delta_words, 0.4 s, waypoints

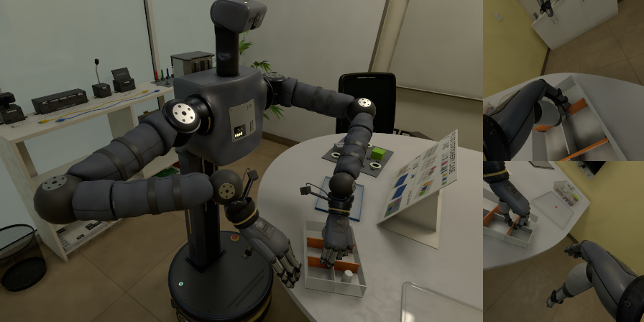R 75 530 418, 0 100 0, 90 0 -43, 96, tips 15 -12 123, 21 106 124, 4 106 125, -13 107 122, -28 104 102. L 258 659 541, -4 100 -3, 19 4 98, 0, tips 15 -39 125, 24 -55 125, 6 -54 125, -10 -43 56, -22 -42 51. Base. Camera 705, 1 52 85, 100 -2 0

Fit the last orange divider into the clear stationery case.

R right 0 L down 2 tipaway 0 open 13t500507499i500493500m500493500r500500503l501502502 B500500500
